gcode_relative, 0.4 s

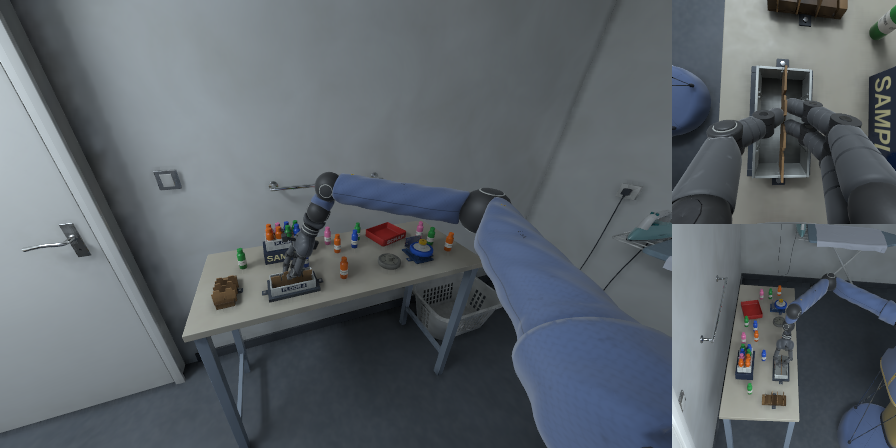R 827 -94 70, 8 42 -90, 100 -4 7, 0, tips 0 -10 176, 15 10 178, -15 10 177. Base. Head -19 26. Camera 144 -36 598, 85 -29 -44, -33 -94 0

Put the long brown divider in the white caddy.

G91 G1 X0.9 Y0.3 Z-9.4 A0.0 B0.0 C0.0 S0.2
